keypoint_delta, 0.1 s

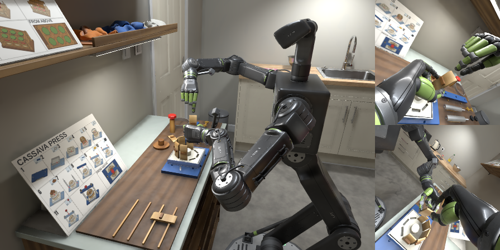R 29 420 1129, 0 96 -26, -1 -26 -96, 13, tips 15 27 124, 15 67 126, 6 44 74, -10 41 66, -22 39 60. L 27 494 1102, 1 26 97, 100 0 -1, 17, tips 15 -24 124, 15 -69 125, 7 -45 63, -10 -42 56, -22 -42 51. Base. Camera 699, 0 40 91, 100 0 0

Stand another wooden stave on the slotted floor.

R500500500500501505500499496t500500500i500500500m500500500r500500499l500500500 L500500500484500499514500499t502490498i501510498m500500500r500500500l500500500 B500500500
